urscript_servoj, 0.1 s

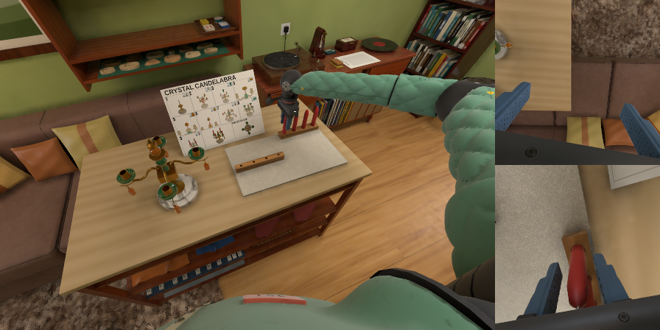R joints 80 47 -95 90 -99 79 -56, 845 -344 87, 0 0 -100, 98 18 0, 40. L joints 21 109 -8 109 114 -96 16, 539 597 556, 0 0 -100, 0 100 0, 110. Torso joints 744. Base. Head -9 50. Camera 137 -68 702, 63 -8 -78, -16 -99 -4
servoj([1.3967, 0.8186, -1.6631, 1.5621, -1.7206, 1.3737, -0.9808]) # right
rq_move(162) # right
servoj([0.3632, 1.9108, -0.1411, 1.9078, 1.9858, -1.6684, 0.2775]) # left
rq_move(0) # left
set_torso([0.744])
set_base([0.000, 0.000, 0.0000])
set_head([-0.1631, 0.8750])

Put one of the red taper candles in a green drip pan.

rq_move(255) # right
servoj([0.3754, 1.9120, -0.1522, 1.9068, 1.9855, -1.6690, 0.2759]) # left
set_base([0.000, 0.000, -0.0004])
